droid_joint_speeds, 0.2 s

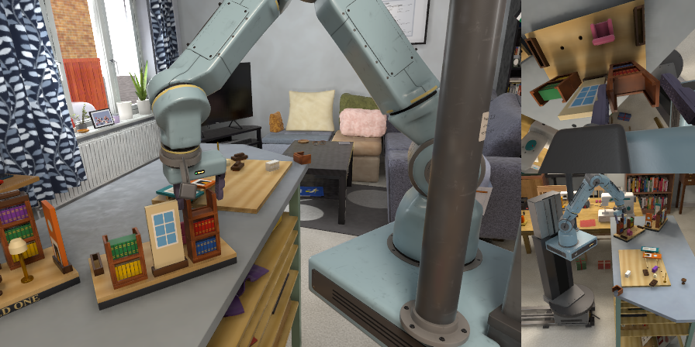R joints -36 29 37 113 -59 55 89, 308 403 144, 25 -2 -97, -5 -100 0, 67. Torso joints 563. Camera -281 599 393, 80 -50 -32, -54 -84 -4

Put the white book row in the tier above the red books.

[0.00, -0.02, 0.01, -0.02, 0.02, 0.04, -0.04, 0.00, 0.000]
